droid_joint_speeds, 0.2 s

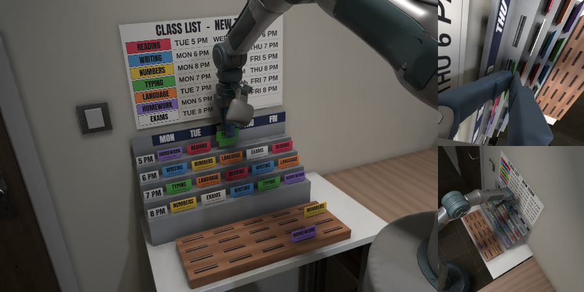R joints 4 55 68 -2 46 -83, 770 -59 224, 18 -4 -98, -97 16 -19, 1. Torso joints 383. Camera -75 431 591, 81 -43 -39, -49 -87 -7

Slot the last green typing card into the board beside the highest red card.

[-0.02, 0.06, -0.09, -0.03, -0.01, 0.04, 1.00, 0.000]
